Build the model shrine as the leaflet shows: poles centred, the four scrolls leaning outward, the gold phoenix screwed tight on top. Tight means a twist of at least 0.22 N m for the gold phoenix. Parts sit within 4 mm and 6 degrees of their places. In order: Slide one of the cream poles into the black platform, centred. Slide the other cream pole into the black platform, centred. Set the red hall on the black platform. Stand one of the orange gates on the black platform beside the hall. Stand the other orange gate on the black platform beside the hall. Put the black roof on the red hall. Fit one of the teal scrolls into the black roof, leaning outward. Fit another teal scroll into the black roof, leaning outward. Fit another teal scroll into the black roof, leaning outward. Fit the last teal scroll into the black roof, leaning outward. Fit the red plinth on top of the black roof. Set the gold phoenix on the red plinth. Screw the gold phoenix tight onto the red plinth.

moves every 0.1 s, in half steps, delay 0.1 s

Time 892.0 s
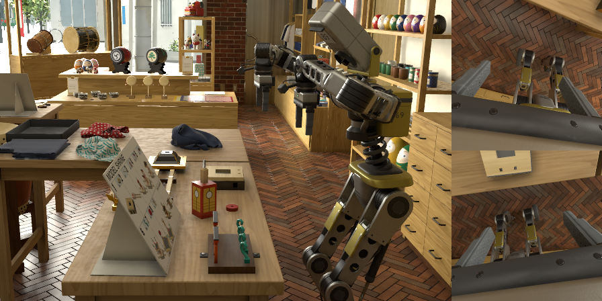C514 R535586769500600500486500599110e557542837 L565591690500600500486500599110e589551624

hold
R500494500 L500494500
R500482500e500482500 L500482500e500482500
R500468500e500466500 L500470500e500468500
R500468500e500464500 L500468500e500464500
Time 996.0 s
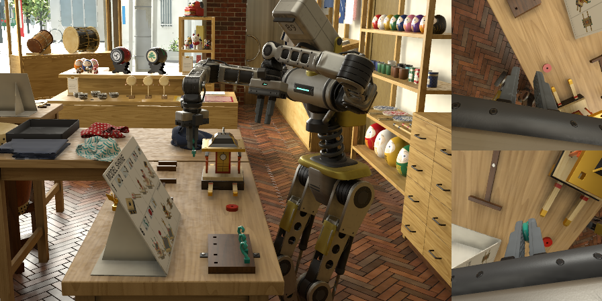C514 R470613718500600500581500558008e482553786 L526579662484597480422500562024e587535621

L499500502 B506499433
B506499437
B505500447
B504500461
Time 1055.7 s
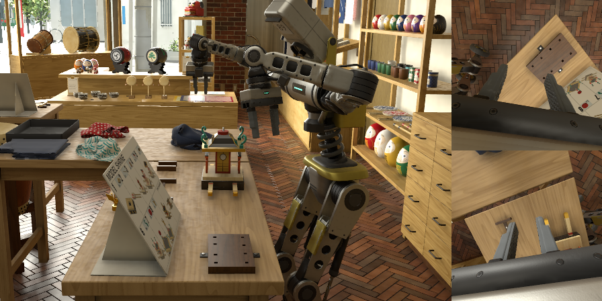C514 R474579814502597526600500495030e523544849 L536580614516597480421500439060e597544613

R501500498 L506498500 B470498567
B469498569
B470498567
B473499559
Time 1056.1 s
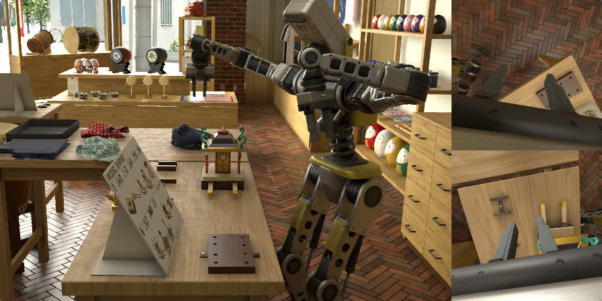C514 R474579793496596526599500515030e514544837 L576579610519597484434500425060e635544621

L497500500 B479499548
B486499534
L494502500 B493500517
R499500502 B501500509
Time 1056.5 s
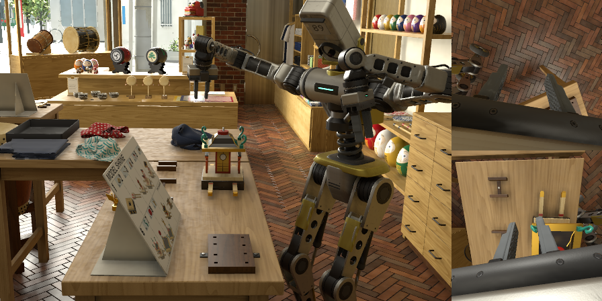C514 R476579782493596525597500526030e511544830 L597579611520597486443500418060e654544629

R500500503 L496500499 B510500516
R498500499 L498500499 B519500532
L500502497 B527501547
B534502559
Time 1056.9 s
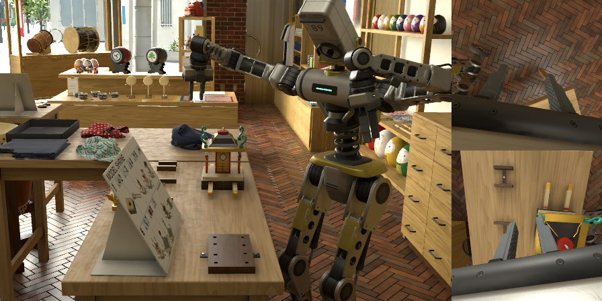C514 R469579771492597525595500532030e504544824 L601579607522597487448500414060e656544628

R498502496 L501502498 B538503567
B540503572
L501500498 B540503572
B539502569
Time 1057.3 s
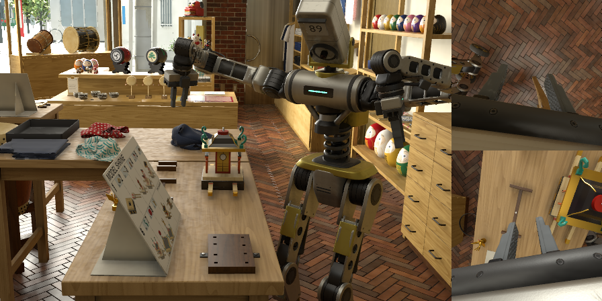C514 R456580730487597523586500550030e480544791 L618580597524597492467500406060e667544629

B536502563
B530502554
B523501541
R502498504 B514500526
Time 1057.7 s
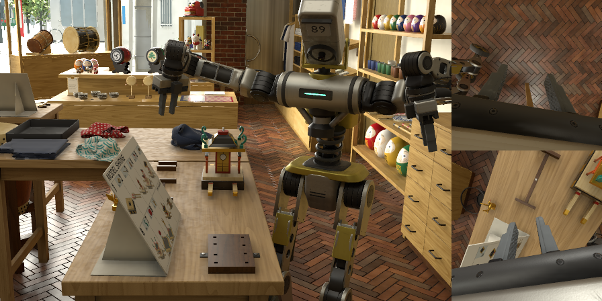C514 R451580693483596520576499565030e463544755 L634580590525597496484500401060e678544631

L497498503 B506500511
R499500507
hold
hold
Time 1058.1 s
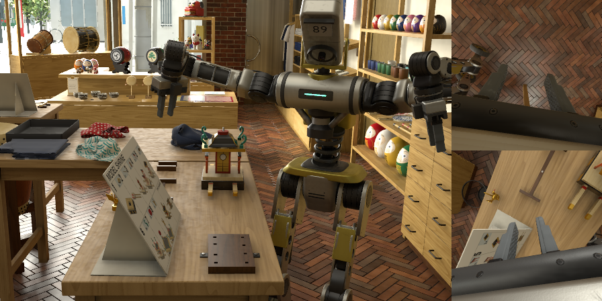C514 R451580687483597520574500567030e460544746 L637579590525597497487500401060e680544632

hold
hold
R489506498498504499540
R474514493497508497540
R455538488495514496540
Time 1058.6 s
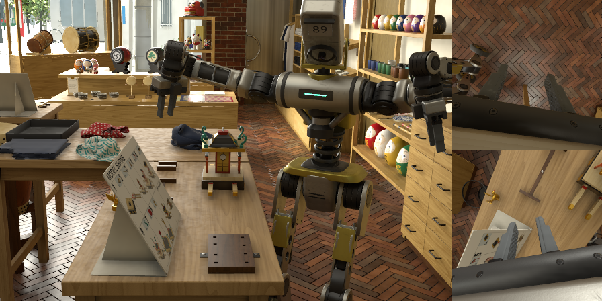C514 R449580687484597519575500566050e460545746 L637579590525597497487500401060e680544632

R441562483493522496525
R435576484491526495500
R435576484488528495500
R435576484488530495500
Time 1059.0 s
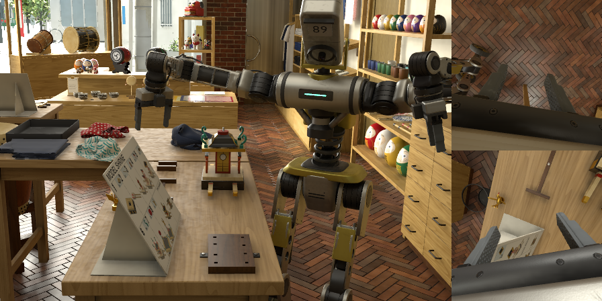C514 R439591684489598517584500555090e459548745 L637579590525597497487500401060e680544632

R435576484488532495500
R434578485487532497500
R435578487487532497500
R438578489487532497500
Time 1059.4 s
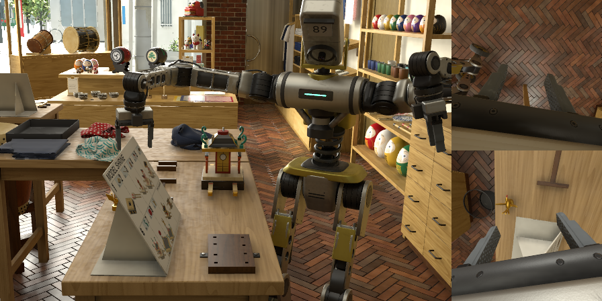C514 R423610681497600509595500532090e458553738 L637579590525597497487500401060e680544632

R440580490489530498500e498524462
R452582491490526499500e500524463
R468580494492520501500
R484562497494514500500
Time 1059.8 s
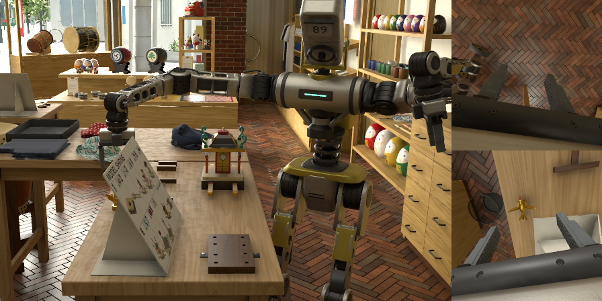C514 R412625679500600503599500513090e458557732 L637579590525597497487500401060e680544632

R493540499496508499500
R498518496497504500500
hold
hold
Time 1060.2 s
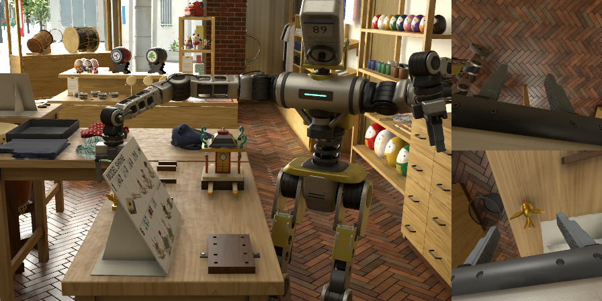C514 R410635679500600500600500506090e458562729 L637579590525597497487500401060e680544632

R500500500
R500502500
R500514500
R500526500500502500500
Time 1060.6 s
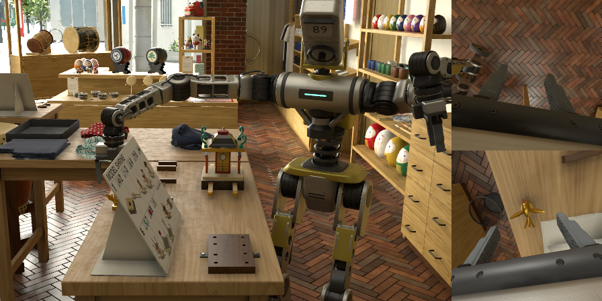C514 R410635679500600500600500506090e458562729 L637579590525597497487500401060e680544632

R502540501
R502548501500502500500
R500546500
R498538499
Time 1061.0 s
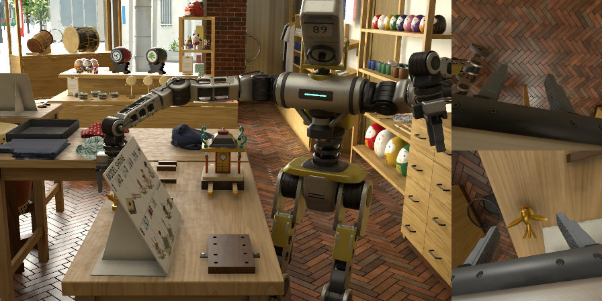C514 R410644679500600500600500504090e458565728 L637579590525597497487500401060e680544632

R500528500
R500518500
R500508500
R500502500
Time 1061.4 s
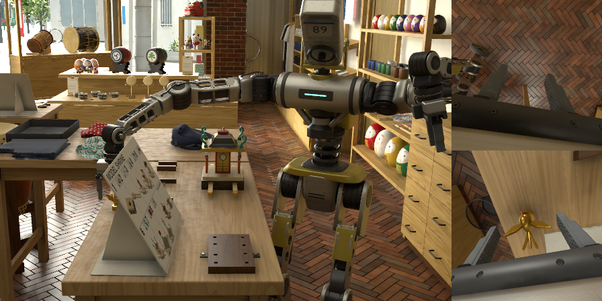C514 R410649679500600500600500504090e459568725 L637579590525597497487500401060e680544632

hold
R500500500500500500460
R500500500500500500460
R500500500500500500460
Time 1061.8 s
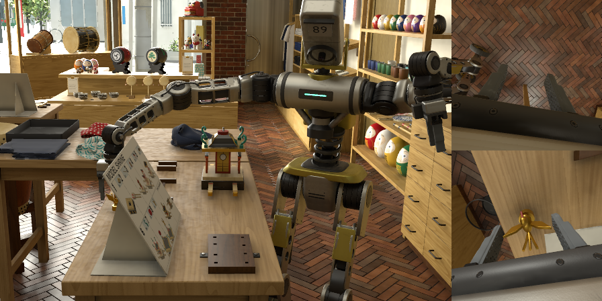C514 R410649679500600500600500504067e459568725 L637579590525597497487500401060e680544632

R500500500500500500490
R500500500500500500490
R500500500500500500490
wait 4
R500496500
R500488500
R500472500
R500458500
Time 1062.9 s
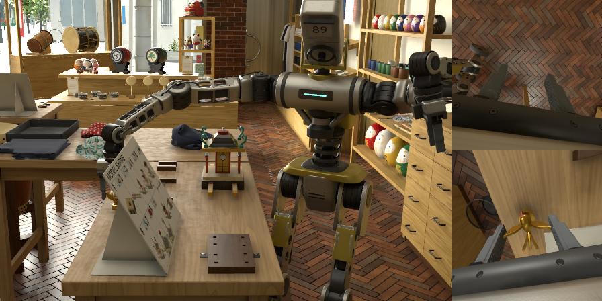C514 R410647679500600500600500504067e458567726 L637579590525597497487500401060e680544632

R500446500
R499442502
R500454500
R500470500
